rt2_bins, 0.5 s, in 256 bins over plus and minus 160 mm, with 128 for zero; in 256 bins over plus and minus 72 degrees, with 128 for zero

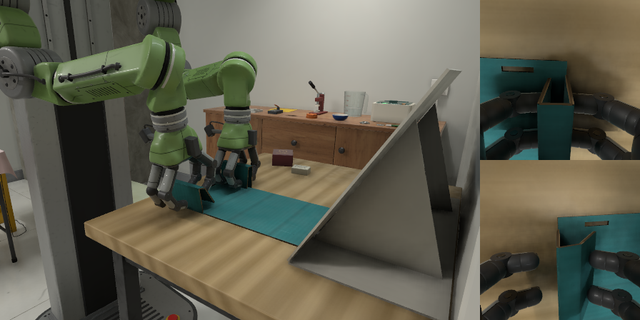R 440 -28 21, -2 20 -98, -10 97 20, 42, tips 18 -25 130, 18 33 131, -18 33 131, -18 -25 131. L 422 135 1, 1 -2 -100, -12 99 -2, 14, tips 18 12 127, 18 -18 127, -18 -18 127, -18 11 129. Base. Camera 891 -385 262, -64 72 -27, 75 66 1

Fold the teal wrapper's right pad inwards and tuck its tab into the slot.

0 127 133 121 115 127 128 185 128 128 128 128 125 128 128 124 127 128 132 127 128 128 128 128 128 128 255 128 128 128 128 128 128 128 128 128 128 128 128 128 128 128
